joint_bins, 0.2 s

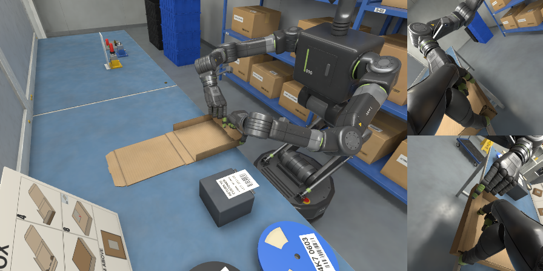R joints 86 28 -70 75 -79 70 136, 574 -51 836, 0 4 -100, 8 100 4, 66, tips 16 -8 124, 14 103 125, 6 44 72, -10 40 64, -22 39 58. L joints 69 20 -38 65 101 -93 -70, 554 67 843, -8 -33 -94, 25 91 -34, 54, tips 14 2 124, 15 -90 125, 6 -44 72, -10 -40 65, -21 -39 58. Torso joints 179. Base. Camera 1010 629 1386, -37 -69 -62, -89 46 2

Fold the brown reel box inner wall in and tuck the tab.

128 128 128 128 128 128 128 166 128 128 128 128 128 128 128 128 128 128 128 128 128 128 128 137 124 115 131 114 121 131 142 128 132 128 128 124 128 128 128 129 128 128 128 128 128 128 128 128 128 128
